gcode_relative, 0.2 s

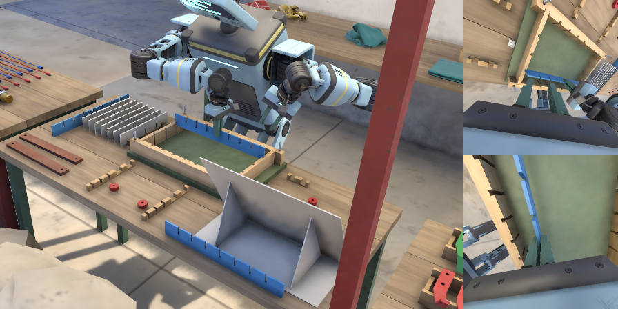R 331 120 77, 0 0 -100, 100 0 0, 4. L 369 347 208, 0 -43 -90, 19 -88 43, 30. Base. Camera 1662 1074 960, -72 -48 -51, -58 81 5

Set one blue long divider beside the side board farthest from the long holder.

T1 G91 G1 X0.1 Y-0.1 Z-4.7 A0.0 B0.0 C0.0 S0.0
